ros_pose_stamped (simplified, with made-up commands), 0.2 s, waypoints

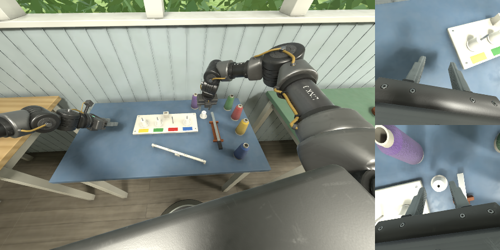R 656 -266 79, 26 -5 -97, -20 -98 0, 50. L 665 287 94, 48 -43 -76, -66 -75 0, 50. Base. Head -14 52. Camera 123 -18 640, 60 -15 -79, -25 -97 0
right_pose: {position: {x: 0.6564, y: -0.2662, z: 0.0791}, orientation: {x: 0.986, y: -0.098, z: 0.131, w: 0.011}}
right_gripper: {position: 0.0499}
left_pose: {position: {x: 0.6652, y: 0.2868, z: 0.0936}, orientation: {x: 0.878, y: -0.332, z: 0.322, w: 0.124}}
left_gripper: {position: 0.0503}
base: {forward: 0.0000, left: 0.0000, turn_left: 0.000}
head: {pan: -0.249, tilt: 0.905}

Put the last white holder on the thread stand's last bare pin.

right_pose: {position: {x: 0.6555, y: -0.2664, z: 0.0472}, orientation: {x: 0.986, y: -0.098, z: 0.131, w: 0.012}}
left_pose: {position: {x: 0.6653, y: 0.2868, z: 0.0936}, orientation: {x: 0.878, y: -0.337, z: 0.317, w: 0.123}}
